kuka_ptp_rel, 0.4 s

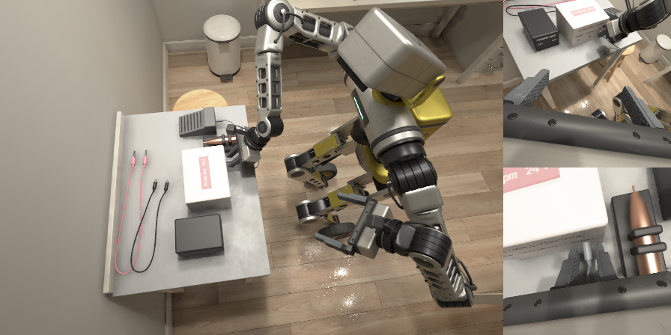R joints 117 6 -125 106 -110 58 108, 482 -1 49, 56 1 -83, 1 -100 0, 25. L joints -27 61 79 142 -61 87 -4, 271 284 238, 57 -55 -61, -68 -73 2, 110. Torso joints 287. Base. Camera 513 424 903, -10 -41 -91, -98 17 3

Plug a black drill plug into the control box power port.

R: PTP_REL {A1 0.27, A2 -0.10, A3 0.19, A4 0.19, A5 0.39, A6 0.48, A7 0.06}
R: GRIP(27.8)
L: PTP_REL {A1 0.01, A2 -0.06, A3 0.03, A4 0.03, A5 0.01, A6 0.03, A7 -0.01}
